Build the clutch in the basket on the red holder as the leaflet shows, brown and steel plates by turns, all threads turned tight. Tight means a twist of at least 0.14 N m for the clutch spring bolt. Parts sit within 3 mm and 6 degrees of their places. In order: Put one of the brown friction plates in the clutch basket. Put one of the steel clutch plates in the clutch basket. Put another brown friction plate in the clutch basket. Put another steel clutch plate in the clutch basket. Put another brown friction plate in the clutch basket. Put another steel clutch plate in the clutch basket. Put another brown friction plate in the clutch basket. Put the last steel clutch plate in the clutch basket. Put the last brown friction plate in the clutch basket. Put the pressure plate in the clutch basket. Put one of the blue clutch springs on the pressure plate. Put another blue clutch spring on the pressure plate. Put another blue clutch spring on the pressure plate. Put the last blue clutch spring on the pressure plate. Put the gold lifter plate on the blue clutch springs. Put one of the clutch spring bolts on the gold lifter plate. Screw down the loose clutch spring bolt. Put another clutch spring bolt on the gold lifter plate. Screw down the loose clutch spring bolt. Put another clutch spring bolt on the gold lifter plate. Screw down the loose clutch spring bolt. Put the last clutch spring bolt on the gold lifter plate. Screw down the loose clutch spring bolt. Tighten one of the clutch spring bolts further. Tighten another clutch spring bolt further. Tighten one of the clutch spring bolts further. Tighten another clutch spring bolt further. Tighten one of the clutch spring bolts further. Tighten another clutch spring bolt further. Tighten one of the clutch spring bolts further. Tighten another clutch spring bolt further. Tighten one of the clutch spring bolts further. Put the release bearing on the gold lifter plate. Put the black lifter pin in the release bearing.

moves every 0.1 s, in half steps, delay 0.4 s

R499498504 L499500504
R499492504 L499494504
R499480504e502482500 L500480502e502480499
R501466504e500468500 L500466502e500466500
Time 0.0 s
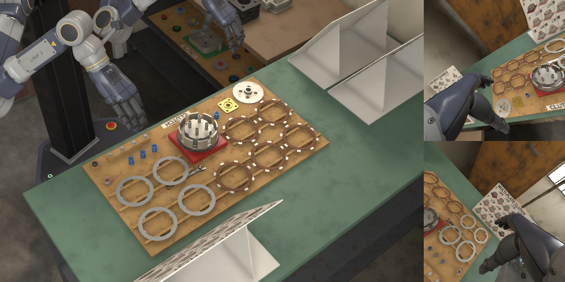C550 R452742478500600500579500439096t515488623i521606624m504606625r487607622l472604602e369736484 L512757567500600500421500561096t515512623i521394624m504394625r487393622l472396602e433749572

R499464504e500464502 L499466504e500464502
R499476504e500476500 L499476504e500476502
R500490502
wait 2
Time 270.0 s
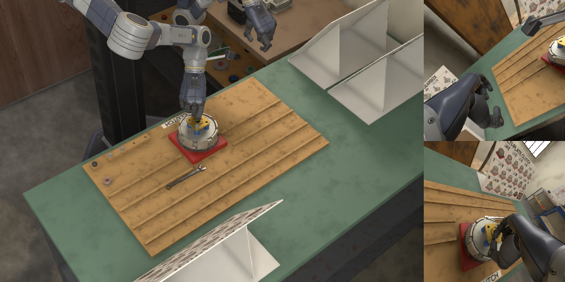C550 R498798528500600496490496401000t518535606i519555608m507545562r490542556l478542551e455708509 L543775582500600500439500579024t516480606i516426608m506456574r490460566l478461559e488782630

R501500502500568500500
R500500502500564500500
R500500502500540498500
hold
hold
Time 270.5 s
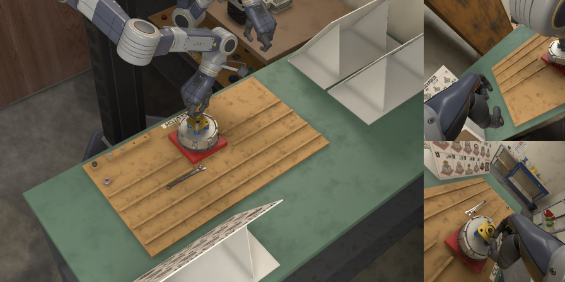C550 R497798529498600497436497424000t518535606i519555608m507545562r490542556l478542551e459716514 L543775582500600500439500579024t516480606i516426608m506456574r490460566l478461559e488782630

Rt500506498i502493496
Rt500502499i501498499
Rt500499500i500501500
Rt500497500i499502500
Rt500496500i499504500
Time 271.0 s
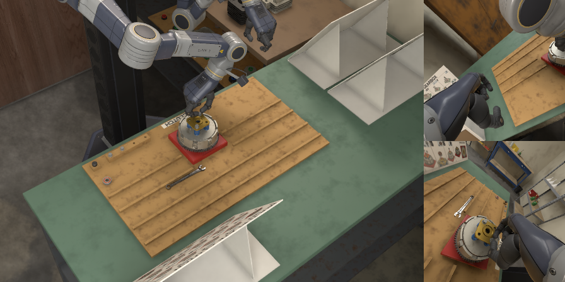C550 R498798529497600499415497447000t518535606i519555608m507545562r490542556l478542551e459720515 L543775582500600500439500579024t516480606i516426608m506456574r490460566l478461559e488782630

Rt500495500i499505500
Rt500497500i499506499m500499505r500500503l501498502
Rm500499506r500499504l500499503
Rm500500506r500498507l500498506
Rm499500506r500500504l500500504
Rm499500506r500500503l500500502
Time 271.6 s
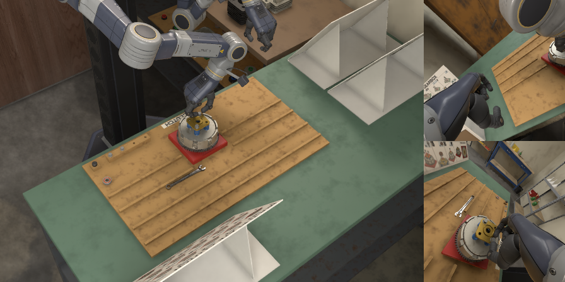C550 R498798529497600499416497446006t518531606i518559608m507545562r490542556l478542551e459720515 L543775582500600500439500579024t516480606i516426608m506456574r490460566l478461559e488782630

Rr500500502l501500502
Rm500500502r500500502l500500502
Rr500500502
Rl500500501
Rr500499501
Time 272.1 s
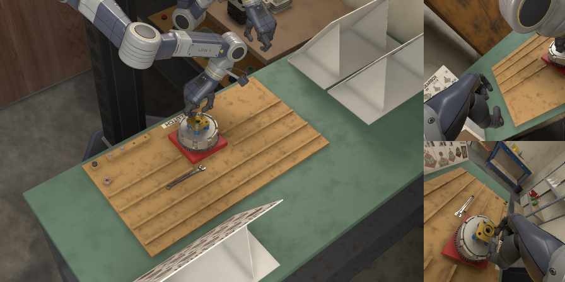C550 R498798529497600498416497446009t518530606i518564608m506544572r490541563l478540557e459720515 L543775582500600499439500579024t516480606i516426608m506456574r490460566l478461559e488782630

R496498499
Rl501499501
R498498501
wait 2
R492474498500494500500e501468494
R484450496500482500500e494440484
R469456491500460500500e479440474
R452476486500438500500e465452465
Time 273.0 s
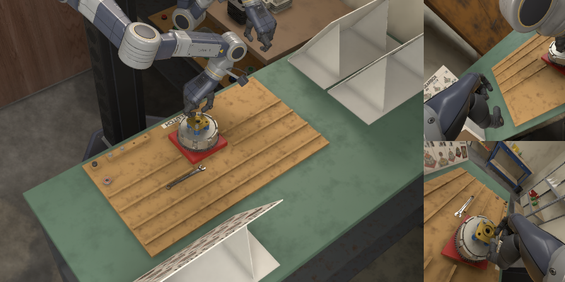C550 R498798529497600498416497446009t518530606i518564608m506543574r490540566l479539560e459720514 L543775582500600500439500579024t516480606i516426608m506456574r490460566l478461559e488782630

R445490483500430500500e455460465
R443496482500428500500 Le502500499
R445498483500428500500e441470463
R446500483498428500500e438472467
R444504485498428500500e428476466
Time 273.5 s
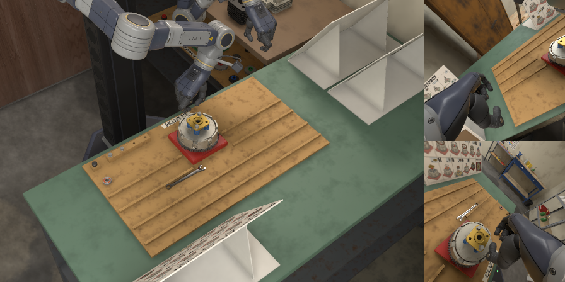C550 R493790527498600498430497429009t518530606i518564608m506543574r490540566l479539560e455708509 L543775582500600499439500579024t516480606i516426608m506456574r490460566l478461559e488782630

R444504485500430500500e403494460
R445508483500430500500e384500462
R445514483500428500500e378492475
R446520483500428500500e364492486
R448524484500428498500e346494500
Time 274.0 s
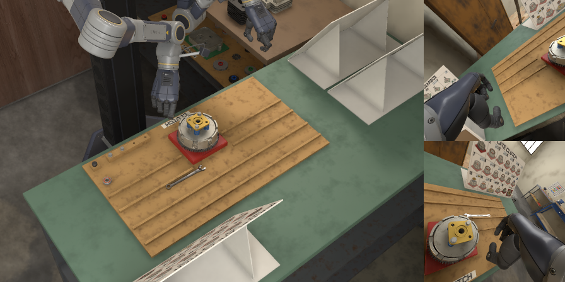C550 R477790521500600496499496400009t518530606i518564608m506543574r490540566l479539560e438699499 L543775582500600500439500579024t516480606i516426608m506456574r490460566l478461559e488782630

R446528485500428498500e337498519
R446530483499428498500e355486531
R447532481499428498500e386480538
R447532481500428500500e401488542
R447534479500428500500
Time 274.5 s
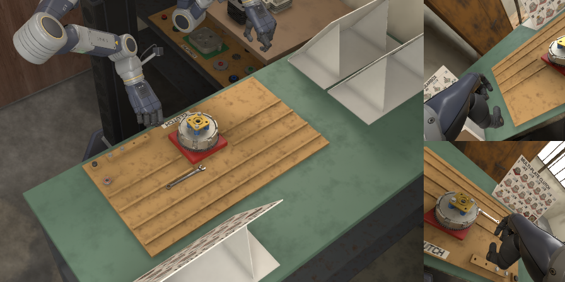C550 R462795516502600498563497422009t518530606i518564608m506543574r490540566l479539560e402697493 L543775582500600500439500579024t516480606i516426608m506456574r490460566l478461559e488782630

R447536479500432500500
R455540483500444500500
R468540486500460500500
R485524492502480500500
R496508499
